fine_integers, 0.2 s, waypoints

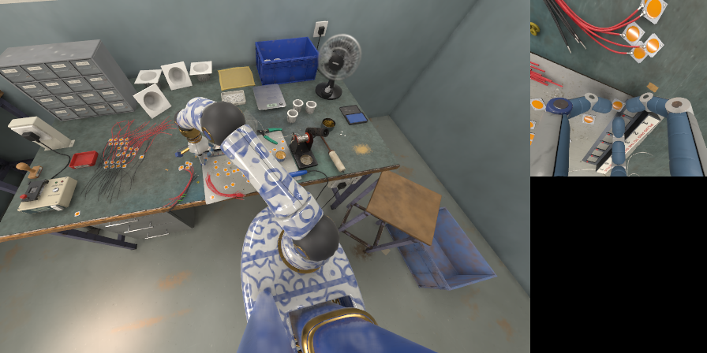R 556 313 772, 4 1 -100, 100 -2 4, 23, tips 0 -19 132, 17 10 133, -17 10 133. Base. Camera 4 137 1481, 48 -11 -87, -22 -98 0
55565,31284,77181,22289,21803,501,2305,0,-1884,13205,1716,989,13301,-1729,991,13298,0,0,0

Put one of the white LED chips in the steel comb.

55565,31284,77381,22291,21803,495,3035,0,-2484,13305,2116,1289,13301,-2129,1291,13298,45,45,-4
